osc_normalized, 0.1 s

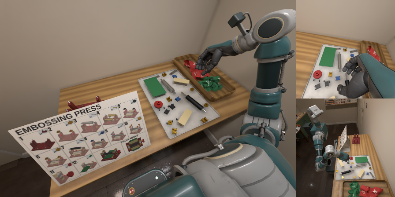R 391 -400 1093, -2 42 -91, 95 -26 -15, 36, tips 15 21 124, 21 72 126, 4 73 125, -12 73 122, -28 75 109. Base. Head -23 52. Camera 121 -35 1389, 57 -24 -79, -39 -92 0

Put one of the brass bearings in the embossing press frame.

[0.077, 0.090, 0.003, 0.089, 0.037, -0.026, 0.25, 0.000, 0.000, 0.000, 0.000, 0.000, 0.000, 0.000, 0.000, 0.000, 0.000, 0.000, 0.000, 0.000, 0.000, 0.000, 0.000, 0.000, 0.000, 0.000, 0.000]
